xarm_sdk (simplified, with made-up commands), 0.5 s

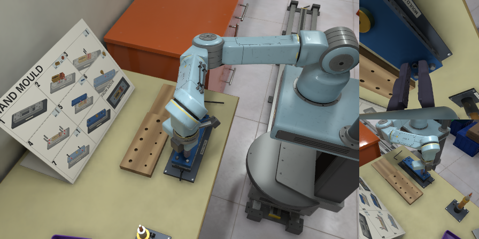R 419 431 807, -1 0 -100, -88 48 1, 13. Camera 289 852 1520, 21 -58 -79, -95 -33 -1
arm.set_servo_cartesian([418.9, 430.6, 807.3, 179.7, -0.2, -118.5])
arm.set_gripper_position(156)

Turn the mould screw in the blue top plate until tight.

arm.set_servo_cartesian([419.0, 423.5, 806.8, 179.9, 0.0, -51.5])
